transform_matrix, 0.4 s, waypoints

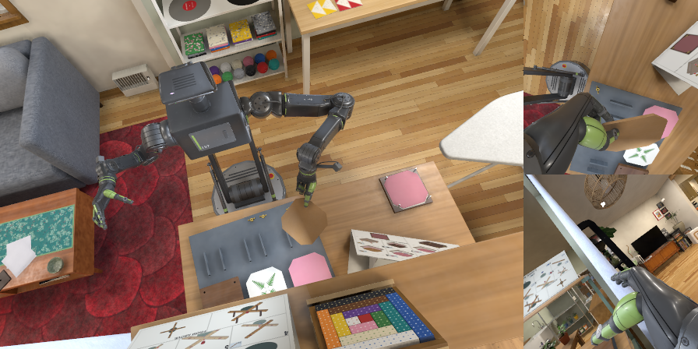R 316 -398 1211, 79 61 -8, 60 -73 32, 96, tips 15 -12 123, 21 106 124, 4 106 125, -13 107 122, -28 104 102. L 439 279 1064, 74 -44 -50, 43 -27 86, 0, tips 15 -36 124, 17 -51 124, 6 -45 62, -10 -43 56, -22 -42 51. Base. Camera 806 167 2226, -42 -2 -91, 25 96 -14
right matrix: -0.143 0.600 0.787 0.316 0.300 -0.731 0.612 -0.398 0.943 0.324 -0.076 1.211; gripper: 0.096; thumb: 0.015 -0.012 0.123; index: 0.021 0.106 0.124; middle: 0.004 0.106 0.125; ring: -0.013 0.107 0.122; little: -0.028 0.104 0.102
left matrix: 0.519 0.426 0.741 0.439 0.855 -0.268 -0.444 0.279 0.009 0.864 -0.503 1.064; gripper: 0.000; thumb: 0.015 -0.036 0.124; index: 0.017 -0.051 0.124; middle: 0.006 -0.045 0.062; ring: -0.010 -0.043 0.056; little: -0.022 -0.042 0.051
base: 0.000 0.000 0.000

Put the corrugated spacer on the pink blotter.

right matrix: -0.142 0.600 0.787 0.315 0.300 -0.732 0.612 -0.397 0.943 0.324 -0.076 1.211
left matrix: 0.133 0.498 0.857 0.417 0.991 -0.079 -0.107 0.440 0.014 0.864 -0.504 1.064; thumb: 0.018 -0.051 0.118; index: 0.019 -0.040 0.120
